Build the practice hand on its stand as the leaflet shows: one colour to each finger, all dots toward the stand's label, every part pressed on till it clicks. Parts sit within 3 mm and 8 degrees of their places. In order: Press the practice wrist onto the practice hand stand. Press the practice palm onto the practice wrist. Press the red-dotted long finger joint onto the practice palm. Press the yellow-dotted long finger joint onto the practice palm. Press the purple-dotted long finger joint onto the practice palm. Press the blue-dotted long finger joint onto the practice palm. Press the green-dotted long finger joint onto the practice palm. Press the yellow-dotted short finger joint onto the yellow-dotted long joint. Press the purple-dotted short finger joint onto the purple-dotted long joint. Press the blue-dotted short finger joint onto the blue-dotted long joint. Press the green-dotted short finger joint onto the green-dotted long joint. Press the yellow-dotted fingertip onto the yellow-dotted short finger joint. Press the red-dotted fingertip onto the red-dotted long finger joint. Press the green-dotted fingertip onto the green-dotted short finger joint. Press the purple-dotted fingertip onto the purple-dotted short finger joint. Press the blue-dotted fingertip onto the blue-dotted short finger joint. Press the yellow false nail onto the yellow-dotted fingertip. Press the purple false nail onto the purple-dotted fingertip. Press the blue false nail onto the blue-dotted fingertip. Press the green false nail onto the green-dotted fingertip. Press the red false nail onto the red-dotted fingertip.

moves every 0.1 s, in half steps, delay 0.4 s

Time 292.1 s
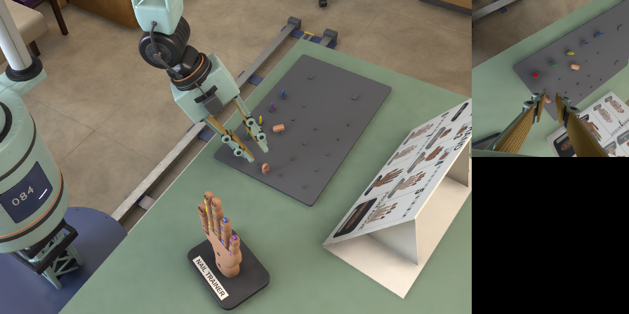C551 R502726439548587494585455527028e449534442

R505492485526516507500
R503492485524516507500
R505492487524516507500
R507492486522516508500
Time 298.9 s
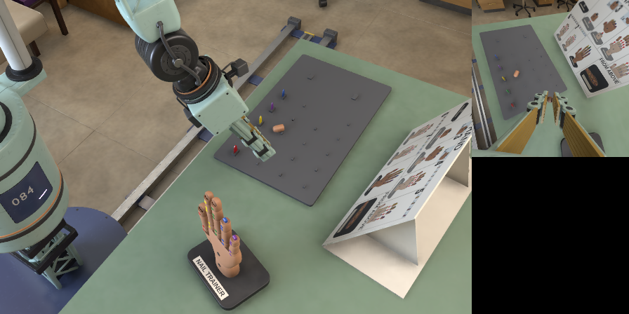C551 R506703420548587506531489406014e425517423

R488462445491528496500
R488466445491528496500
R487470446491530498500
R487472446492530500500
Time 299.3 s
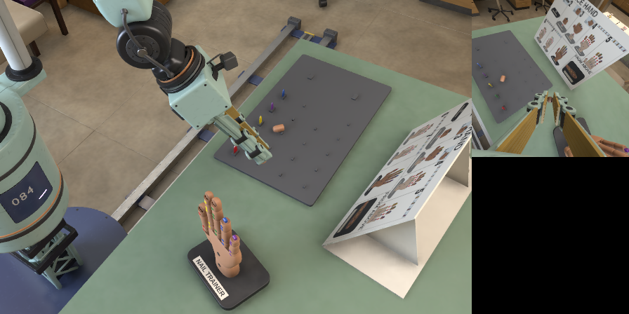C551 R503694410553584493513484402014e415512425

R486474444492530500500
R486478444494530501500
R487480446496530501500
R489482447498532500500
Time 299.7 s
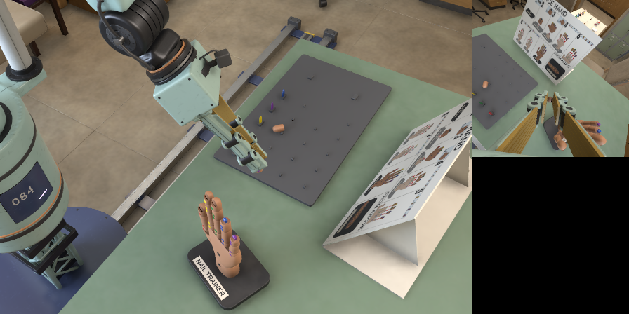C551 R501687399553582479493480402014e409509426

R489486447498532502500
R487488450501532504500
R488490451503532504500
R488494453505532503500
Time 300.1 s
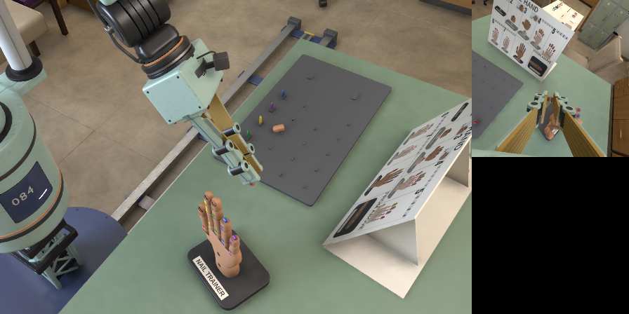C551 R498682388547582468473478406014e405507426

R491498455507530503500
R491500459511530502500
R492502463513530501500
R491504465515530501500
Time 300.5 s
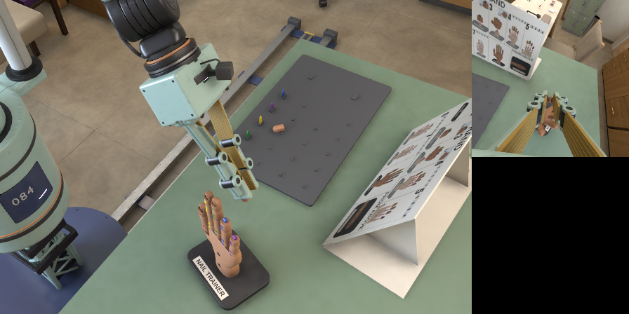C551 R495679377538584460453480414014e404507424

R491506469516530501500
R492508473518530500500
R493514477518528500500
R496516480520526500500
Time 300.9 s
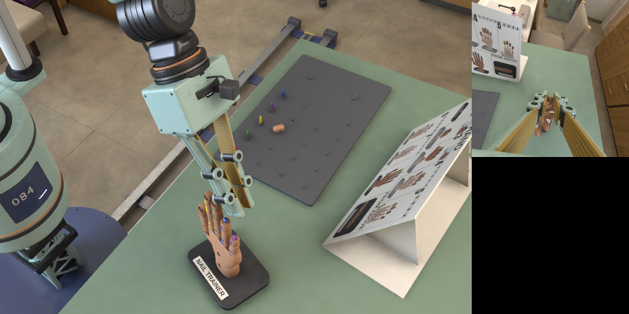C551 R493679369528588460436486425014e406508420

R498512488514518499500
R499504494508510498500
R500502498504504497500
hold
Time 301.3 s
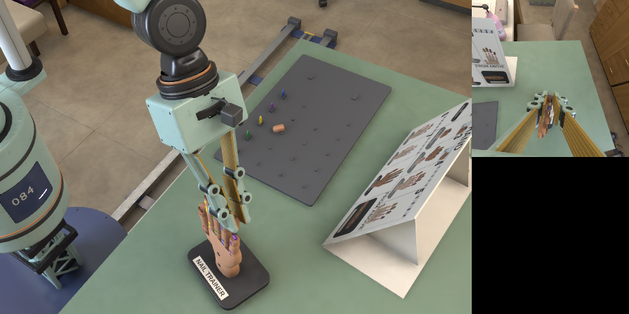C551 R491682363520592467421495438014e408510415

hold
hold
hold
hold
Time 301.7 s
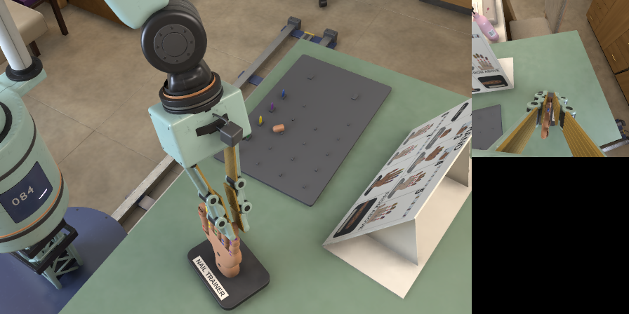C551 R491683362519594472417500444014e408510413

hold
R500502500502502500500
R500506500
R502510500
R502512500
R500512500
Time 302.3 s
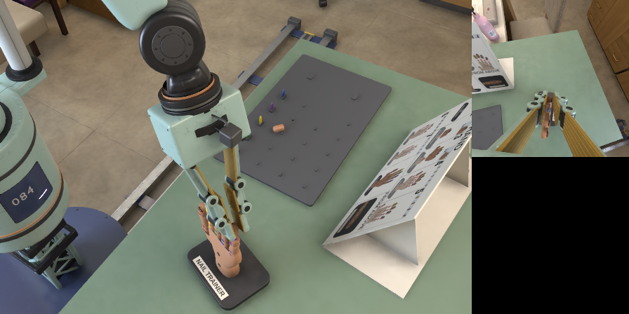C551 R491683362519594472417500444014e408510413

R498512500
R500512500
R500512500
R500514500
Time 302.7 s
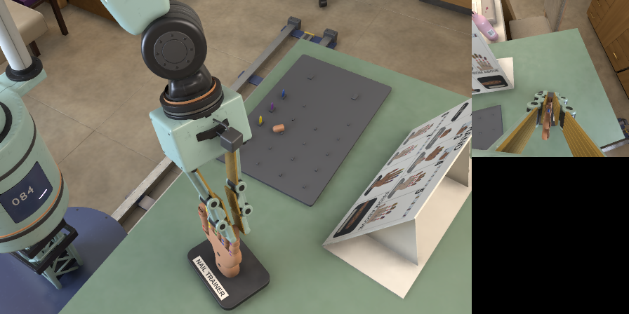C551 R491685362519594473417500445014e410511412

R500516500
R500518500502500502500
R500520498
R500516498
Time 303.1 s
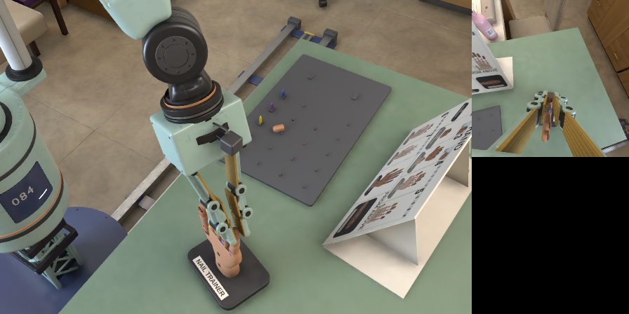C551 R491687362519594472417501444014e411512412

R500500500500500500500
hold
R500502500
R500502500
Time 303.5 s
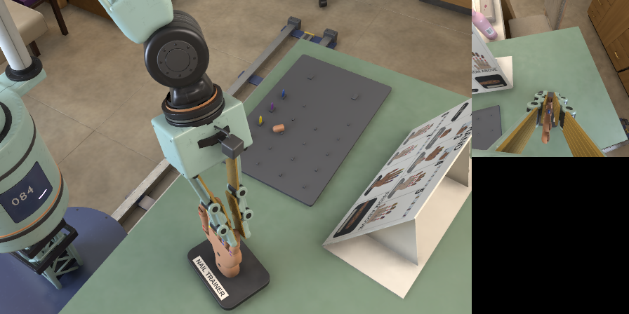C551 R492688362519594473417501444014e412512411

hold
hold
R500500500
hold
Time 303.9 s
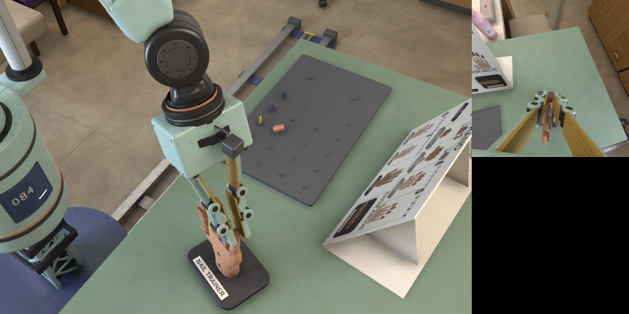C551 R492688362519594473417500445014e412512411

hold
hold
hold
R500500500500500500513
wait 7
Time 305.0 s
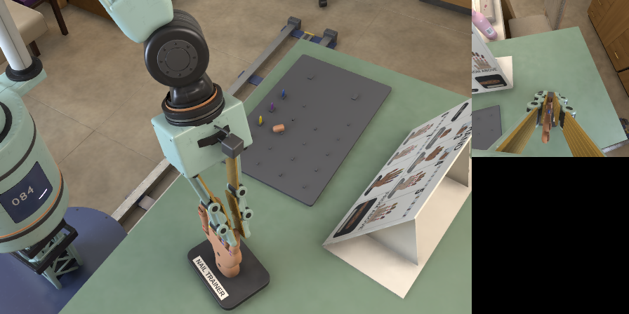C551 R492688362519594473417500445014e412512411

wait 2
R500496500
R500486500e500486500
R500472500e502470500
R502456500e500456500
R500446500e495452503
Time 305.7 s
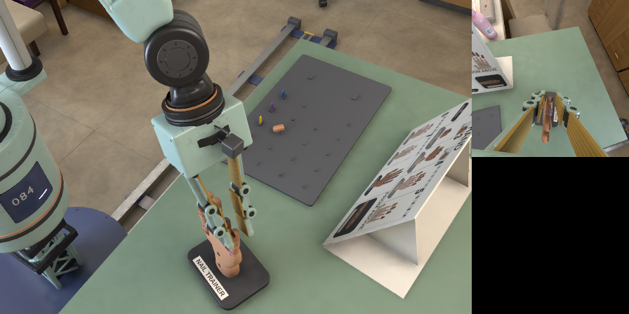C551 R492688362519594473417500445028e411512411

R500446500e493452504
R500454500e498456500
R500458500e500458500
R500460500e502458500
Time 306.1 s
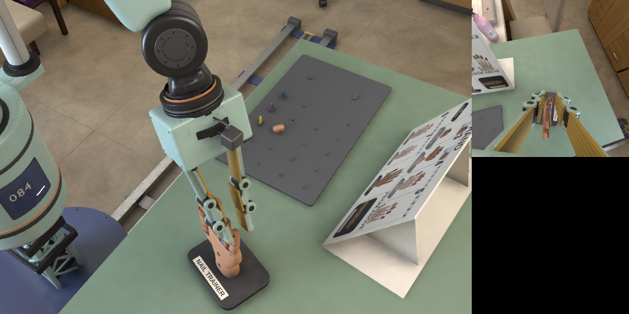C551 R492681362519594473417501444028e411504412

R500458500e500458500
R502460500e502458500
R500458500e502458500
R500460500e504458499
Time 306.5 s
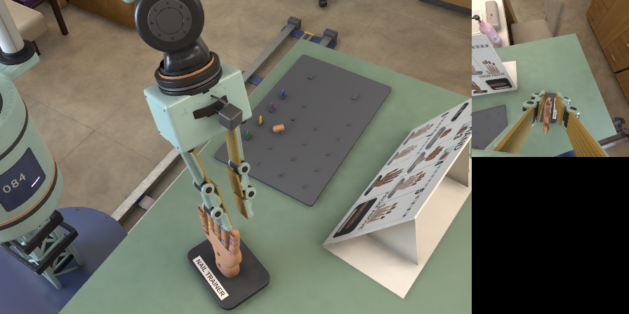C551 R492670362519594473417500445028e410495412

R500472500e509464496
R500488500e509480496
hold
hold
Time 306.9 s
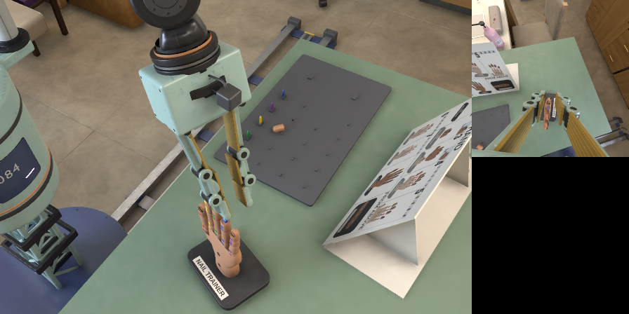C551 R492662362519594473417501445028e410486412

hold
hold
R501498504498496500500
R501498512494492501500
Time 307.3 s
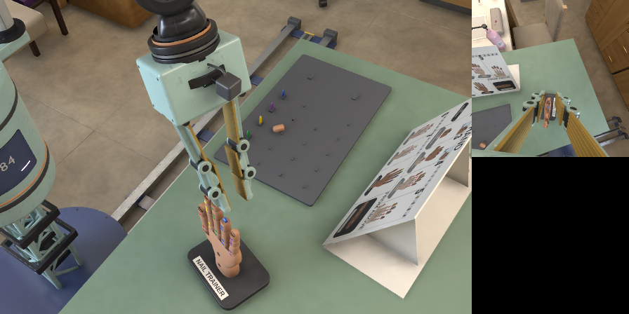C551 R492660362519594473417500445028e412484411

R503500526488486502500
R506502540486480503503
R510508555484474503503
R510516567486470503500
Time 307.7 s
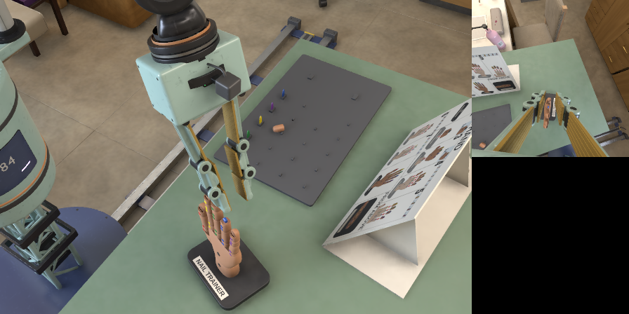C551 R492659363519594472418500443028e412484412

R513526579486468503500
R512534585489466504500
R513540593493466504500
R514544595497466505500
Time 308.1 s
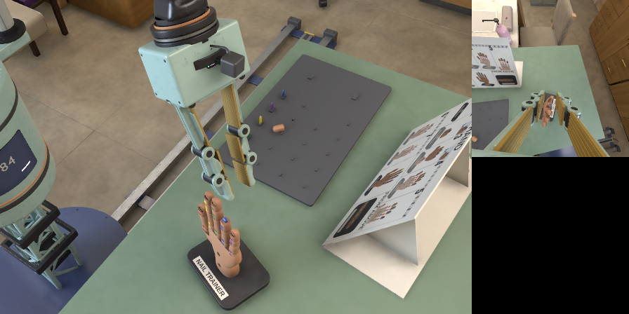C551 R493660372522592466428492431031e414484419

R512548596499466504500
R514550597499466504500
R514554597501468504500
R516554595505468503500
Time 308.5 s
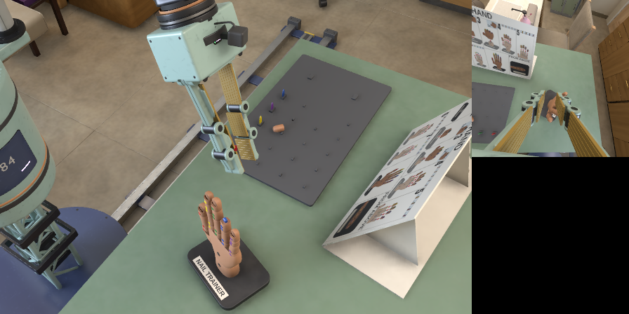C551 R496667390528589464446484417031e422487429

R513556591507470503500
R515556591507470503500
R517560592509470502500
R519560590509472502500
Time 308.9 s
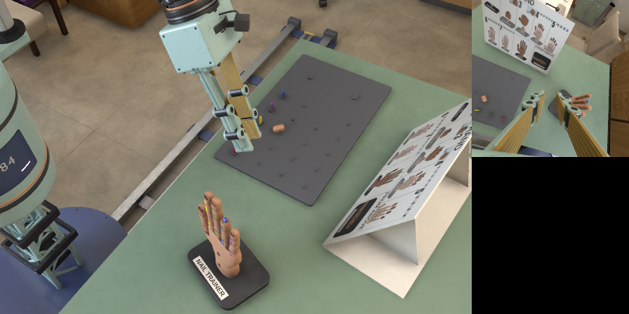C551 R499678410532589469467480408031e432492438

R520562586511474504500
R522564587511474504500
R522566583513474503500
R525568581515474503500
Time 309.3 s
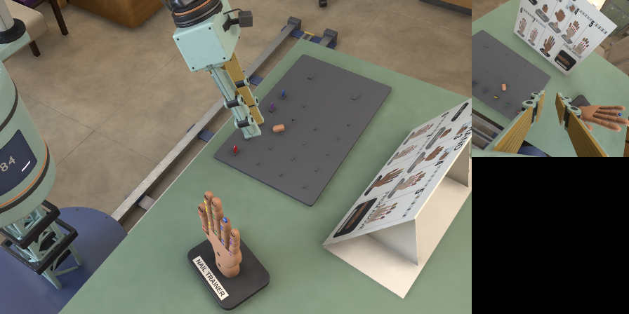C551 R501690429536591478487481403031e443501447

R526570576515476503500
R527574570515478505500
R529574561517480505500
R528570547517482505500
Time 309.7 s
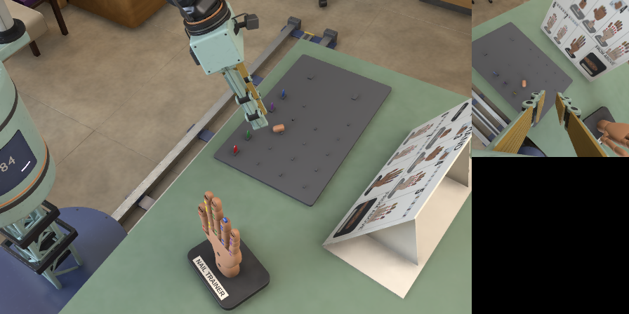C551 R505704447536593489505486401031e455511454

R519548531513486501500
R509524514508492500500
R504508501
R504506497
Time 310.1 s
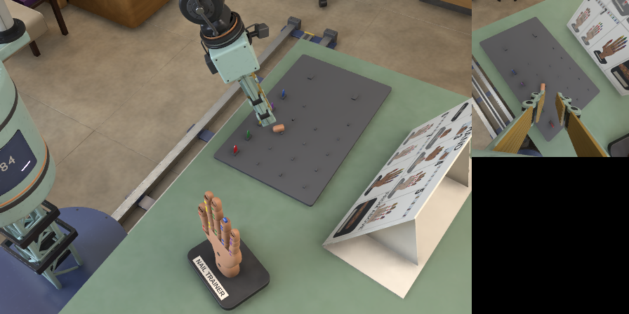C551 R511720461533594502520495402031e467525457

hold
hold
hold
R508516500502498502500
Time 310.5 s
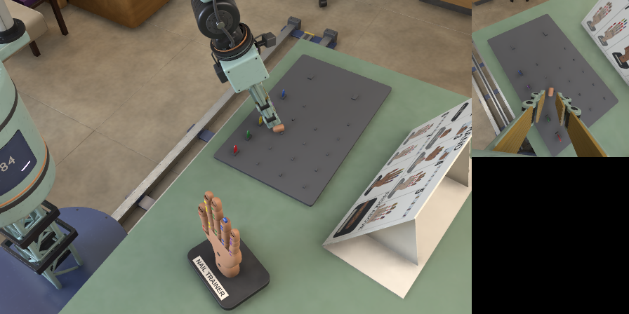C551 R513725464532594507524499403031e470528456

R513532501
R515540501
R511534504
R509524502500500500500
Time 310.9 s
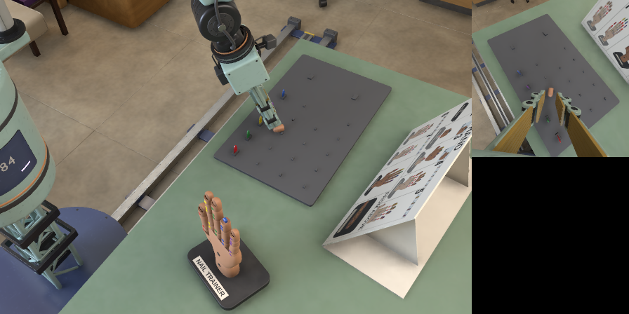C551 R513725465532594508525500403031e471529455

R506516501
R502508500
R502504500
R502504502
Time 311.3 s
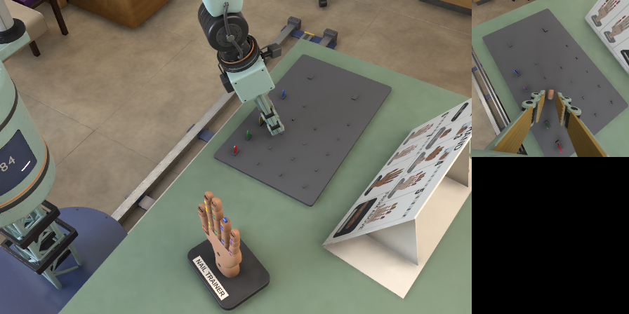C551 R515733465531595509525501403031e475536456

hold
hold
hold
R500500500500500500477
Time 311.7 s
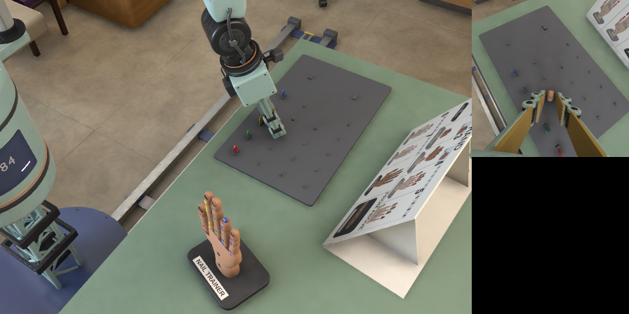C551 R516734465531595509525501403031e476537456

R500500500
hold
hold
hold
hold
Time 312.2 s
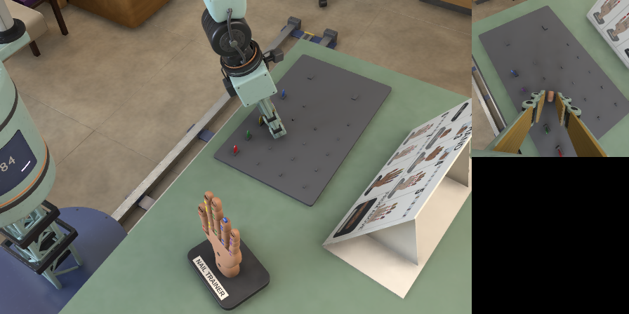C551 R516735465531595509525501403029e476537456

hold
hold
R500492500
R500484500502502500500
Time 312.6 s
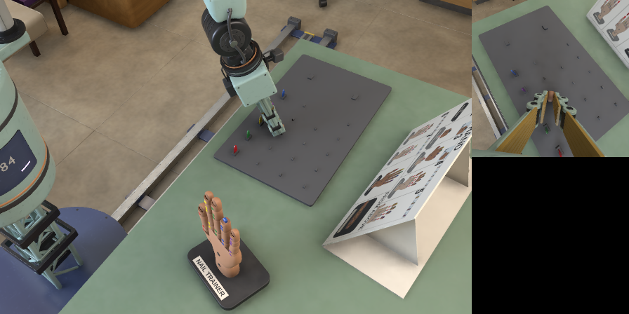C551 R516735465531595509525501403016e476537456

R500478498504508497500
R500480498509516496500
R502484498515524495500
R501488496519530494500
R501494496521532494500
R503494495522534495500
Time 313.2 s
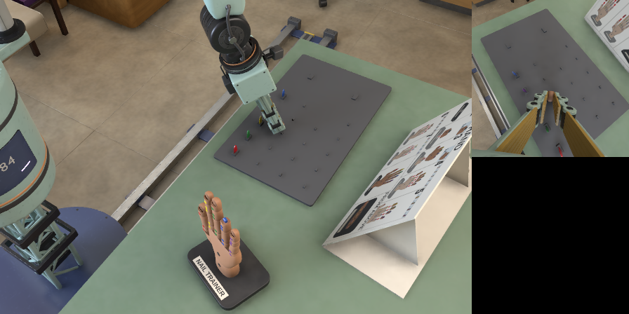C551 R516731465532594509521502402016e474534455

R501496496524532497500
R501496496524532497500
R503496493523530495500
R503498493524530497500
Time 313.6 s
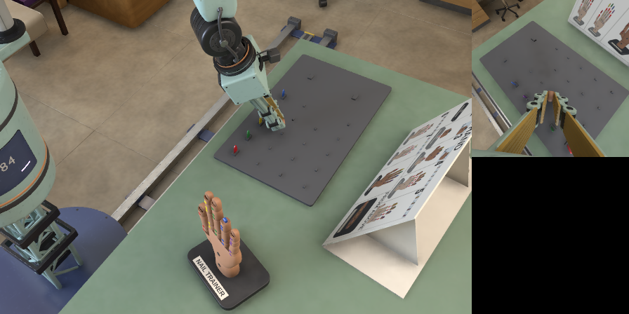C551 R516729464539591514500515401016e475534451

R503498493526530497500
R503498493528530498500
R503498493528528498500
R503498493528528498500
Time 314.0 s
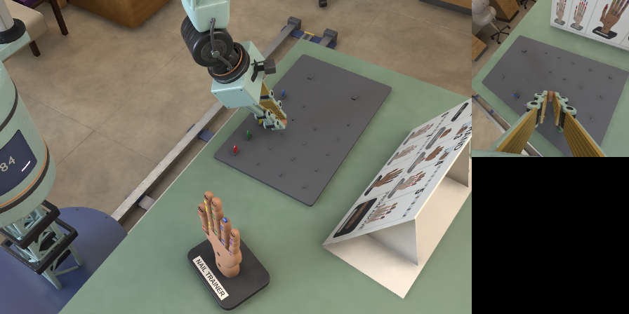C551 R517728463544588519478531407016e476536447

R503500493527528501500
R502500491529528500500
R503500493529526500500
R504500491529526500500
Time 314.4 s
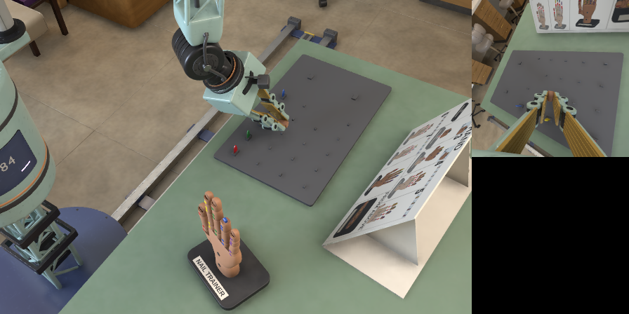C551 R517727462550583524459547422016e479540441

R503500493529526502500
R503500493531526502500
R503502493531526502500
R504502491531524502500
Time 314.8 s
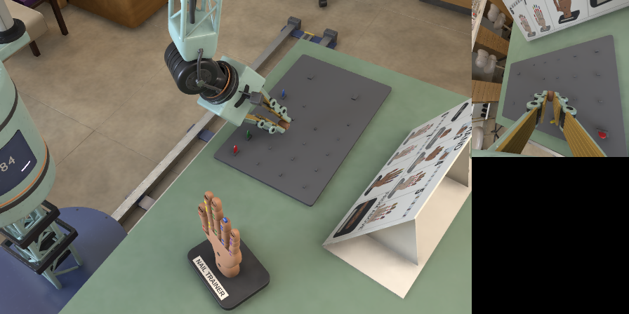C551 R518727460555578529445560443016e481544434

R503502493531524504500
R502502491531524504500
R503502493531522504500
R503504493533522503500
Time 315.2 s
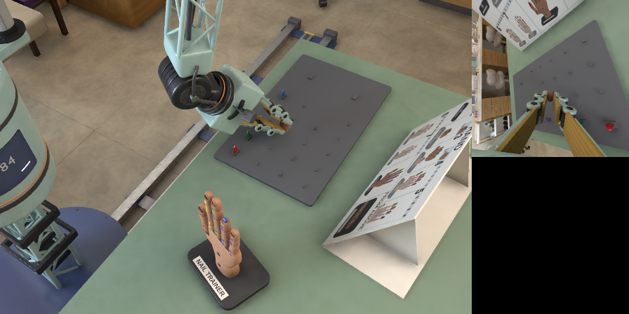C551 R519727459559573534434568468016e484549428

R503504493533522503500
R503502493533522503500
R503504493534522505500
R502504491534520505500
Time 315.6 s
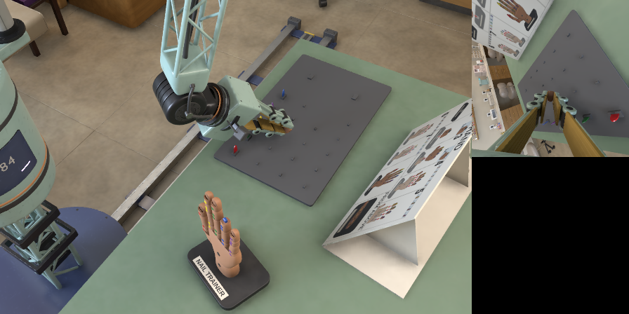C551 R519728458563567539428570496016e487556421

R503504493534520505500
R503504493534520505500
R503504495536518505500
R501506496536518505500
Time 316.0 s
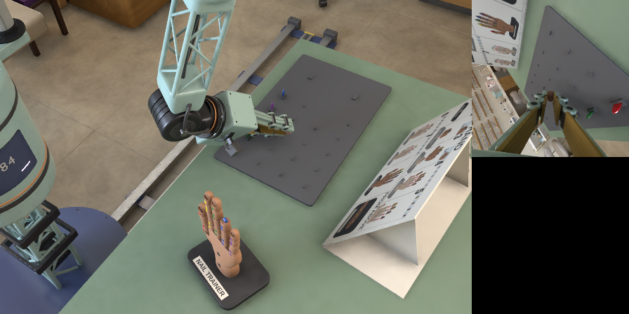C551 R520728456567560543427564524016e490563414

R501506496536518505500
R501506496536516505500
R501504496536516505500
R501506496536514507500
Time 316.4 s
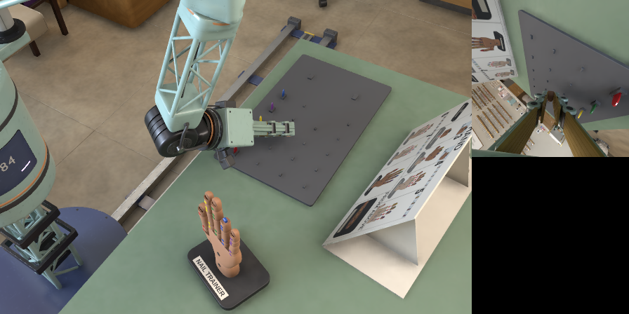C551 R520729455571553547429551549016e492572408

R501506496536514507500
R501508496536514507500
R502506498536514505500
R500506498534512505500
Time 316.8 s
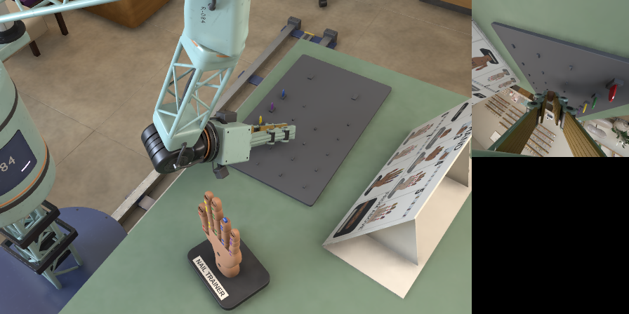C551 R520730454574544550434533568016e494582402

R500504498525508503500
R500504498516504501500
R502510500508502500500
R502516500
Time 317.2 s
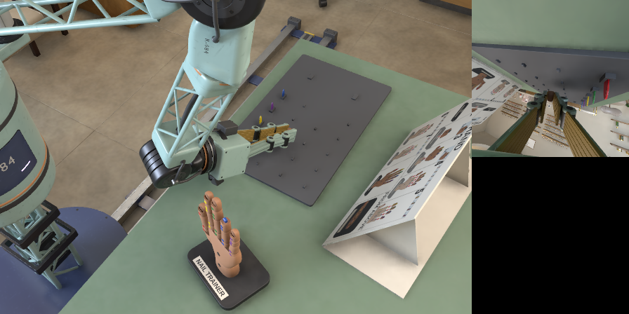C551 R521732453577536553441510580016e495592398

R500518500
R498514500
R498508500
R500506500
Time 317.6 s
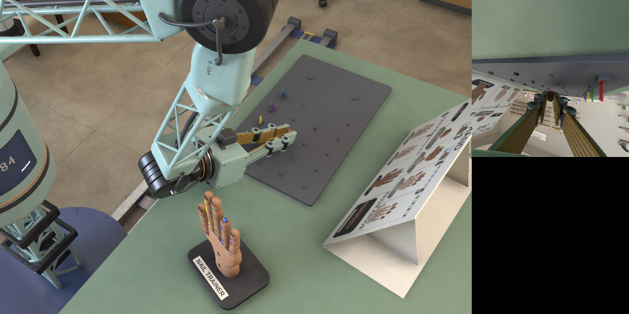C551 R521733453578531554443501582016e496597396

hold
hold
hold
R500500500500500500513
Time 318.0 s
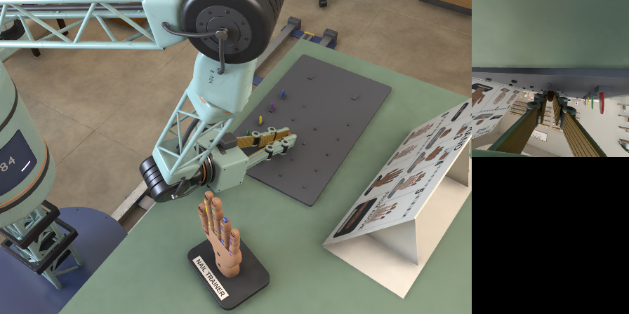C551 R521736453578531554443501582016e497600396

hold
hold
hold
hold
